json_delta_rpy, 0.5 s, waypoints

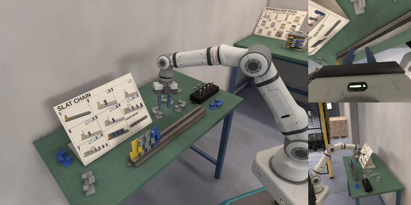R 510 -400 151, 15 17 -97, -99 10 -14, 36. Base. Camera 766 409 782, -20 -79 -58, -96 29 -6

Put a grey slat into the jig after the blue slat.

{"arm": {"position": {"x": -88.0, "y": -116.5, "z": -21.4}, "rotation": {"roll": 12.8, "pitch": -3.7, "yaw": -32.6}}}
